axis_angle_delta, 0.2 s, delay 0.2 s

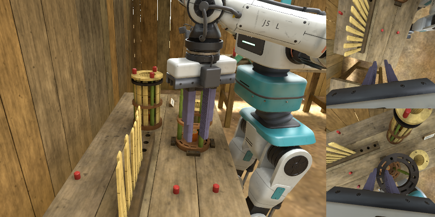R 355 -17 314, 14 -13 -98, -67 -74 0, 29. L 455 416 347, 0 0 -100, -98 -20 0, 28. Base. Camera 592 847 608, -13 -90 -41, -99 14 2

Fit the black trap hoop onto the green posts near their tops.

right position: 0.0 -0.1 -2.7; rotation: -0.56 0.71 -0.43 0.1; gripper: 1.8
left position: 0.0 0.0 0.0
base: 0.0 0.0 0.0
